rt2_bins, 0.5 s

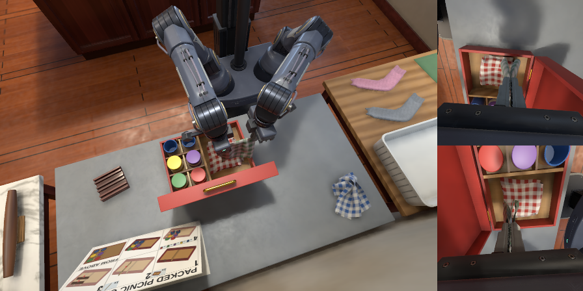R 485 -257 1025, 1 14 -99, -100 0 -1, 3. L 487 -140 1024, 0 -10 -99, 100 0 0, 2. Base. Camera 758 -345 1730, -36 10 -93, 30 95 -2

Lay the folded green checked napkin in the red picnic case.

0 143 104 101 128 119 127 253 142 104 100 128 120 127 255 128 128 128
